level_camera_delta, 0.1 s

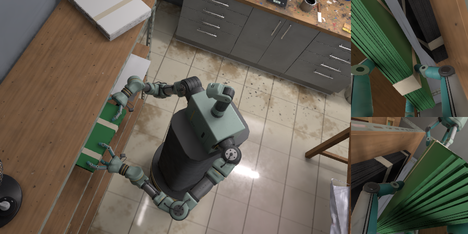R -161 1526 717, -61 20 -76, -9 -98 -18, 87, tips 0 -20 140, 59 38 146, -56 30 146. L -191 1529 477, -91 3 42, 2 100 -2, 82, tips 0 19 140, 54 -34 147, -56 -31 147. Camera 2428, 13 89 43, 99 -15 0

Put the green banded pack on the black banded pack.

R491520516500505499485t500521485i493489501m504492500 L482522516499504497485t500481487i494517501m504512500
